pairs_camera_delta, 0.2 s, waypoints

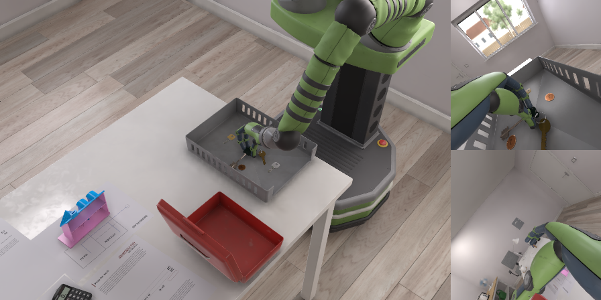R -85 -441 1460, -1 77 -63, -100 -1 0, 118, tips 15 -28 141, 23 110 144, 6 110 144. L 81 -1 1807, -16 52 84, 64 70 -32, 24, tips 14 -23 146, 23 -60 144, 6 -63 145. Camera 1345, -1 -68 -73

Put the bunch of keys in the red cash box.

R: position x=+0 y=+0 z=+0 rotation rx=+0.0 ry=+0.0 rz=+0.0 | L: position x=+2 y=+0 z=-3 rotation rx=+7.1 ry=-4.8 rz=+4.4 grip=-15 thumb thumb_x=+1 thumb_y=-9 thumb_z=+0 index index_x=-1 index_y=+6 index_z=-2 middle middle_x=+0 middle_y=+6 middle_z=-3
